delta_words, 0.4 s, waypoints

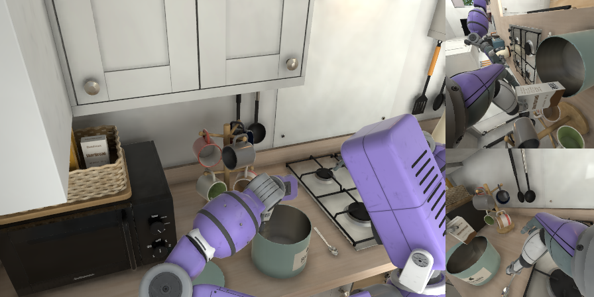R 389 657 898, -63 68 -37, -50 1 87, 59, tips 15 -4 124, 15 98 126, 6 43 74, -10 40 66. L 134 623 788, -28 52 81, -96 -14 -25, 13, tips 17 -27 124, 17 -66 125, 7 -45 63, -10 -43 56. Camera 877, 0 53 85, 100 0 0

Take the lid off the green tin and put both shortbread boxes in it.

R right 0 close 1t500500500i501500500m500500500r500500500 L right 46 down 41 away 2 tipnear 7 cw 6 tipright 9 close 13t502473490i502526490m500500500r500501501
